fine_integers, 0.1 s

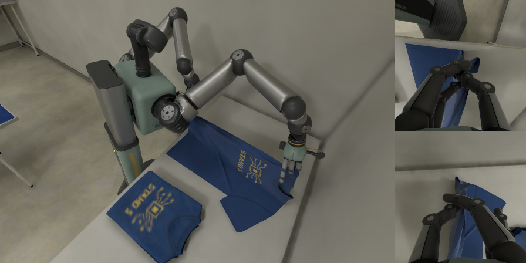R 393 -657 260, 11 -29 -95, -92 -39 1, 0, tips 0 -6 144, 23 -21 135, 0 12 147, -23 78 145. L 263 -84 162, 2 0 -100, 93 37 1, 0, tips 0 -1 141, 23 10 140, 0 -17 148, -23 8 142. Base. Camera -225 -767 942, 43 53 -74, 82 -56 7
39338,-65741,25957,24434,-16222,3777,40,0,-581,14387,2303,-2070,13487,0,1229,14717,-2303,7758,14493,26307,-8400,16182,17503,25905,118,0,0,-78,14147,2303,1031,13951,0,-1696,14763,-2303,787,14203,0,0,0

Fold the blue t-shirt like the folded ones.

37551,-66103,27624,24435,-16226,3748,0,0,2148,12511,2303,-2009,13506,0,-1663,13308,-2303,7854,14470,25333,-8546,17018,17491,25937,137,0,0,-2236,12491,2303,1150,13912,0,636,13848,-2303,1455,13795,2,-6,-2
